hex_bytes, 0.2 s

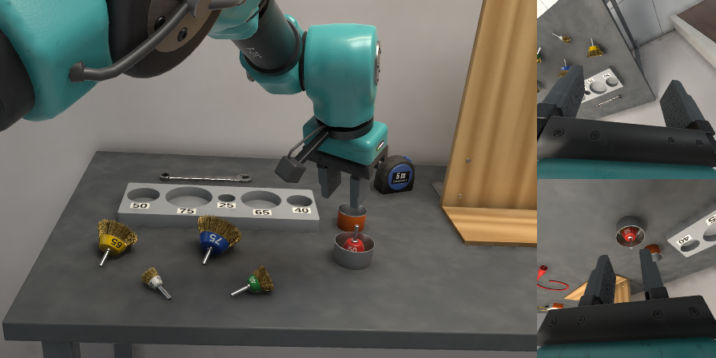R 127 339 716, 16 96 24, -83 -1 56, 32. L -337 166 715, 0 100 0, -81 0 58, 94. Camera 485, 3 42 91, 100 -7 0

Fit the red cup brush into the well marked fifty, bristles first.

72581698F7F17997E9A79800800800800800800000
